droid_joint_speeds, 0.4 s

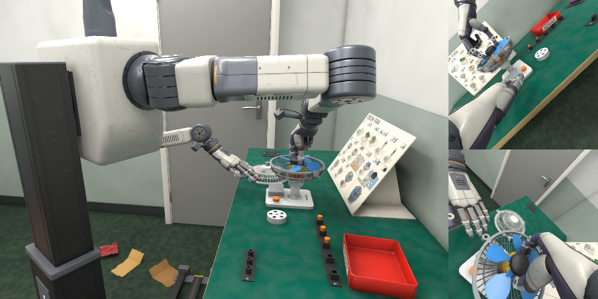R joints 96 60 -113 99 93 -35 -5, 574 -258 1028, -1 -1 -100, 75 66 -1, 53, tips 15 13 124, 24 81 126, 6 81 125, -10 41 65, -22 39 59. L joints 33 20 -54 99 49 -60 -15, 475 -43 907, 3 -8 -100, -37 93 -9, 29, tips 56 -104 74, 26 -141 100, 4 -153 102, -18 -145 97, -40 -122 85. Torso joints 811. Base. Camera -334 -716 1356, 72 63 -29, 65 -76 -1

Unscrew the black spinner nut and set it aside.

[-0.50, -0.01, 0.63, 0.36, -1.51, -0.84, 2.29, 0.45, 0.000, 0.000, 0.000, 0.000, 0.000, 0.000, 0.000, 0.000, 0.000, 0.000, 0.000, 0.000, 0.000, 0.000, 0.000, 0.00, 0.00, 0.00, 0.00, 0.01, 0.00, -0.01, 0.70, 0.000, 0.000, 0.000, 0.000, 0.000, 0.000, 0.000, 0.000, 0.000, 0.000, 0.000, 0.000, 0.000, 0.000, 0.000, 0.000, 0.000, 0.000, 0.000]
